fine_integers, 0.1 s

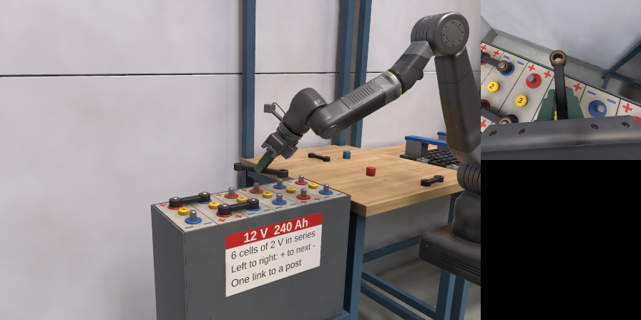R 405 542 957, 54 28 -80, 46 -89 0, 17. Base. Camera -478 1168 1236, 82 -52 -23, -53 -85 0
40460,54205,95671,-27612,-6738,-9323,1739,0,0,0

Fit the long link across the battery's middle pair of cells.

37530,57515,94569,-26977,-8100,-9102,0,-9,-20,-2
